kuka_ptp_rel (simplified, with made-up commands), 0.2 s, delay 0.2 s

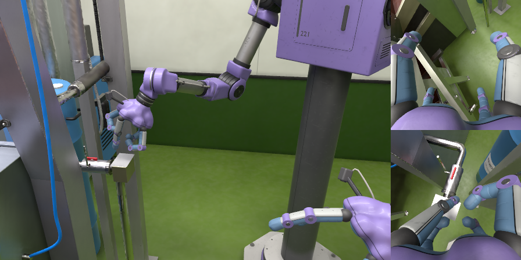R joints 13 13 97 25 -95 -161, 677 -407 861, 51 -26 -82, -85 -24 -46, 15, tips 0 0 179, 34 0 132, 0 35 132, -34 0 132. L joints 17 31 85 94 -89 61, 679 331 898, 45 -58 -68, -78 -62 1, 195, tips 0 110 179, 110 0 179, 0 -110 179, -110 0 179. Camera 1165 512 1413, -62 -65 -44, -73 69 0

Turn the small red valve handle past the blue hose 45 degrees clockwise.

R: PTP_REL {A1 3.06, A2 1.18, A3 -5.79, A4 2.17, A5 2.54, A6 -2.35}
R: GRIP(14.6)
